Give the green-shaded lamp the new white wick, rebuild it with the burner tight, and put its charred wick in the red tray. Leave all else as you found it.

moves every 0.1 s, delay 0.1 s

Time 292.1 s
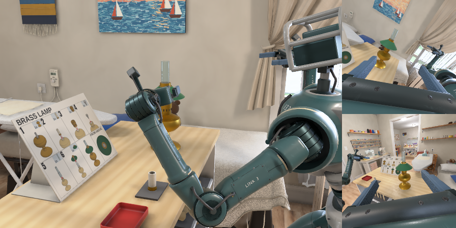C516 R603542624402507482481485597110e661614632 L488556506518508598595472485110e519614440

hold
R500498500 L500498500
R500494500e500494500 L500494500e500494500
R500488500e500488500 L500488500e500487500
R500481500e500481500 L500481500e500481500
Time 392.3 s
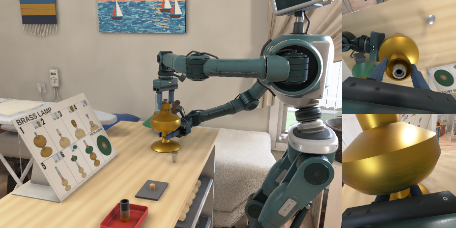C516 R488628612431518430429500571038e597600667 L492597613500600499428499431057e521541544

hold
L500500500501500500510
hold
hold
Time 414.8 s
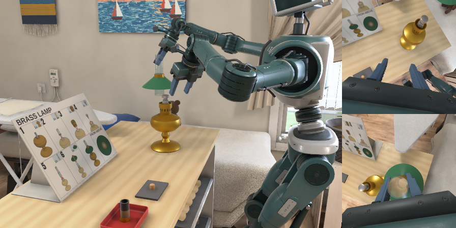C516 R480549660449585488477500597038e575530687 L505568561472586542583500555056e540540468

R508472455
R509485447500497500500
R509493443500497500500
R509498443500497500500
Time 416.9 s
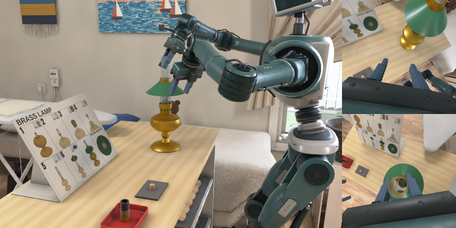C516 R488550613450585483469500595038e564527674 L505568561472586542583500555056e540540468

R500504500
R501505500
R501505500
R500505500
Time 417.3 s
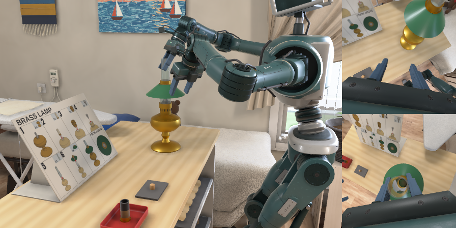C516 R488552613450585483469500595038e564528674 L505568561472586542583500555056e540540468

R500505500
R500505500
R501505500
R501506500
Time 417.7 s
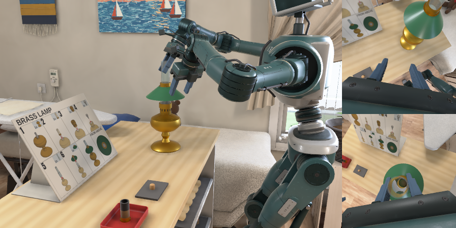C516 R488554613449585483469500595038e564529674 L505568561472586542583500555056e540540468

R500507500
R499500500
hold
hold
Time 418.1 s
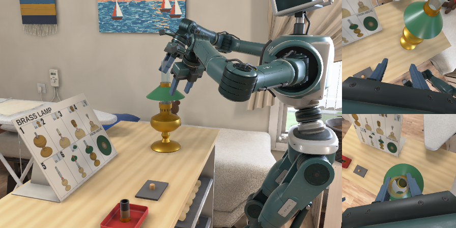C516 R488554614450585483469500595038e564529674 L505568561472586542583500555056e540540468

hold
hold
hold
R500500500500500500529
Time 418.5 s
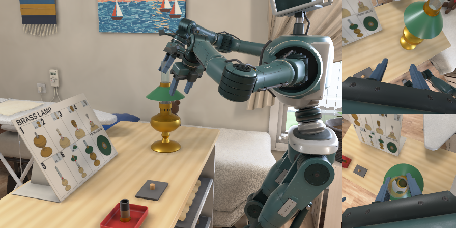C516 R488554613450585483469500595038e564529674 L505568561472586542583500555056e540540468

hold
hold
hold
hold
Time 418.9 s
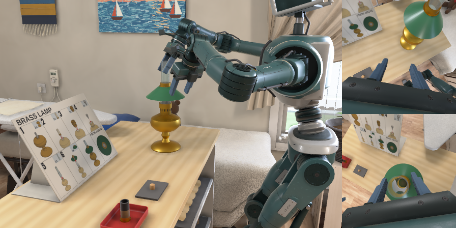C516 R488554613449585483469500595064e564529674 L505568561472586542583500555056e540540468

hold
R502498500
R506491502
R511482504
R517472506
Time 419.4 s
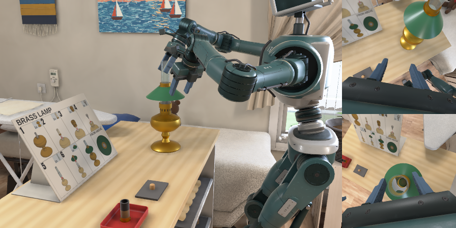C516 R489553614450585483469500595067e565529675 L505568561472586542583500555056e540540468

R523468510
R529469516
R534476523
R539486530
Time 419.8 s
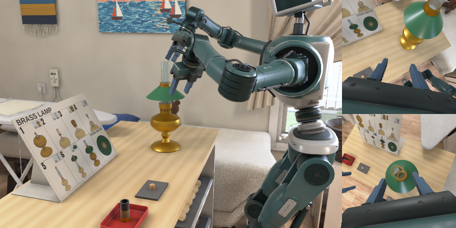C516 R500539619449584483469500595067e572523682 L505568561472586542583500555056e540540468

R542495534
R542500536
R541501536
R539500534
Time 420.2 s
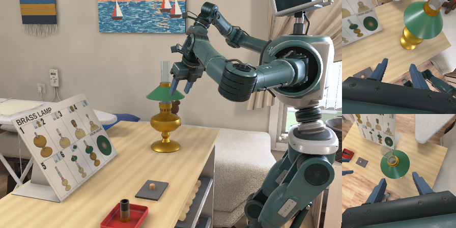C516 R517537633449584483469500595067e587525696 L505568561472586542583500555056e540540468

R534501529
R526501522
R516501514
R507501507
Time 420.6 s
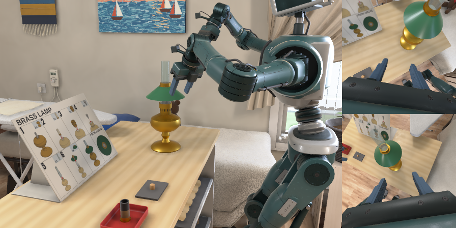C516 R529537643449584483469500595067e598528702 L505568561472586542583500555056e540540468

R502500502
R500500500
hold
hold
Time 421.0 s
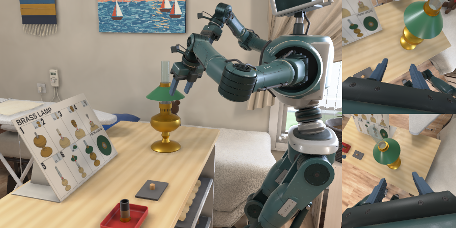C516 R531537645449585483469500595067e600528703 L505568561472586542583500555056e540540468

hold
hold
hold
hold
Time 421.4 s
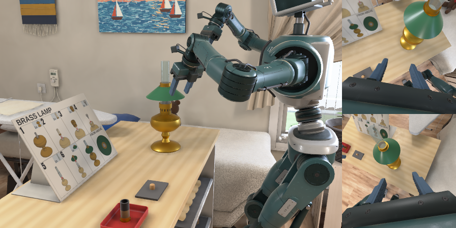C516 R531537645449585484469500595067e600528703 L505568561472586542583500555056e540540468

hold
hold
hold
hold
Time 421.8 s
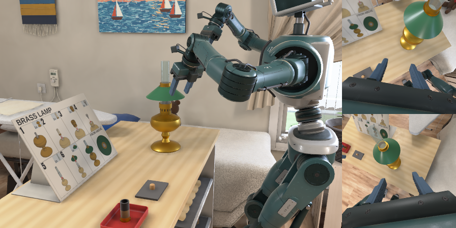C516 R531537645449585484469500595067e600528703 L505568561472586542583500555056e540540468

done
